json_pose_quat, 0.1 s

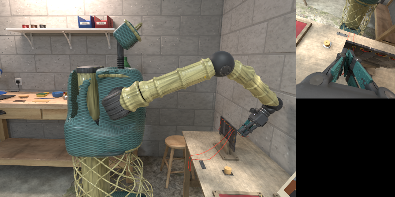R 777 -66 896, -65 0 -76, 1 100 0, 3. Base. Camera 260 -1124 1326, -4 98 -22, 100 4 0
{"arm": {"position": [0.777, -0.066, 0.896], "rotation": [0.347, -0.003, -0.938, -0.001], "gripper": 0.003}, "base": [0.000, 0.000, 0.000]}

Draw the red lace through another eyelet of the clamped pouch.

{"arm": {"position": [0.772, -0.066, 0.893], "rotation": [0.391, -0.002, -0.920, -0.002], "gripper": 0.000}}
